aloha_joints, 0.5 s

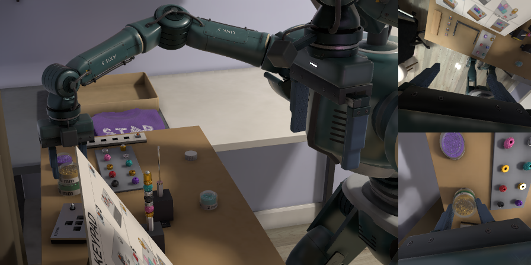R joints 108 31 -125 62 -64 76 -67, 595 -274 50, 1 0 -100, -100 0 -1, 49. L joints -17 128 51 99 132 -108 38, 350 302 328, 0 0 -100, 0 -100 0, 110. Torso joints 317. Base. Camera 763 872 654, -35 -84 -42, -92 39 0
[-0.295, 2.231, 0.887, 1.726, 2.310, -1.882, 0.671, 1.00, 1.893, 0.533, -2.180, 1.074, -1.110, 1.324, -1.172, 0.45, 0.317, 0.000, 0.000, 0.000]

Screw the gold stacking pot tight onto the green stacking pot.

[-0.297, 2.233, 0.887, 1.725, 2.310, -1.880, 0.670, 1.00, 1.877, 0.538, -2.172, 1.073, -1.117, 1.324, -0.062, 0.37, 0.317, 0.000, 0.000, 0.000]
